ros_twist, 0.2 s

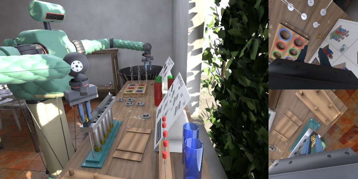R 587 -483 218, 0 0 -100, -56 -83 0, 15. L 619 589 179, -1 -1 -100, 90 44 -1, 37. Camera 946 -962 510, -28 90 -32, 96 27 -7

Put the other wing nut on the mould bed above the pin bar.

right_twist: {linear: {x: 0.000, y: 0.000, z: 0.000}, angular: {x: 0.00, y: 0.00, z: 0.00}}
right_gripper: {position: 0.008}
left_twist: {linear: {x: 0.090, y: 0.090, z: -0.199}, angular: {x: 0.03, y: -0.01, z: 0.18}}
left_gripper: {position: 0.037}
